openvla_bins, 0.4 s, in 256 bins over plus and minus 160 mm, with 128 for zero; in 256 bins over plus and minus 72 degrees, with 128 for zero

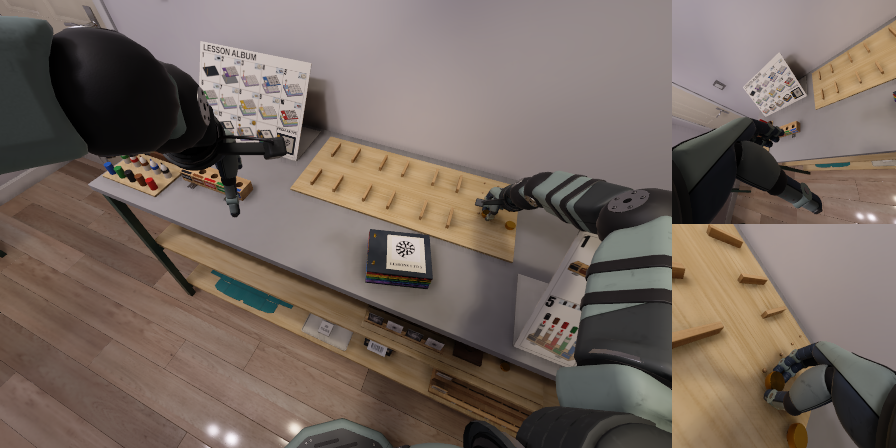R 428 -30 843, 0 63 78, 25 -75 61, 19, tips 12 23 104, 20 55 105, 5 54 105, -9 34 51. L -149 -57 440, 0 63 77, 21 76 -62, 81, tips 13 10 103, 18 -89 104, 3 -89 105, -11 -90 102. Base. Camera 1457, 0 -63 -77

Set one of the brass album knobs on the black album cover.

128 126 126 128 128 128 16 128 122 130 129 131 129 128 131 129 128 128 126 128 128 128 128 128 128 255 128 128 128 128 128 128 128 128 128 128 128 128 128 128 128
